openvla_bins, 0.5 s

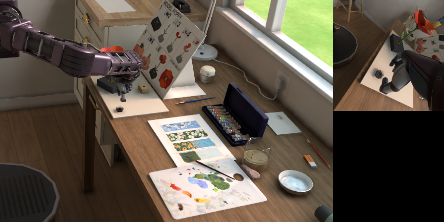R -167 -44 1865, -7 90 42, -27 -42 86, 23, tips 13 15 91, 14 64 91, 6 36 62, -8 34 55, -18 33 50. Base. Camera 992, 10 -85 -51

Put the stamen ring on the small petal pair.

126 142 136 126 133 133 73 128 128 128 128 128 128 128 128 128 128 128 128 128 128 128 128 128 128
